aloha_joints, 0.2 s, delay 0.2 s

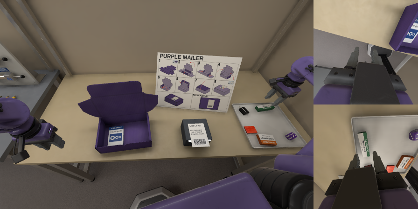R joints 112 79 48 46 -44 -94 87, 396 -742 89, 0 1 -100, -100 9 0, 42. L joints 159 8 -7 124 2 -40 0, 417 303 143, 1 -1 -100, -14 -99 0, 40. Torso joints 734. Base. Head -16 52. Camera 122 -21 643, 59 -17 -79, -27 -96 0
[2.784, 0.144, -0.123, 2.156, 0.036, -0.707, -0.007, 0.43, 1.952, 1.383, 0.832, 0.809, -0.766, -1.636, 1.512, 0.45, 0.734, 0.000, 0.000, 0.000, -0.278, 0.908]

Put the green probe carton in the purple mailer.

[2.782, 0.144, -0.122, 2.153, 0.037, -0.708, -0.006, 0.43, 1.930, 1.358, 0.824, 0.764, -0.747, -1.619, 1.490, 0.45, 0.734, 0.000, 0.000, 0.000, -0.275, 0.906]
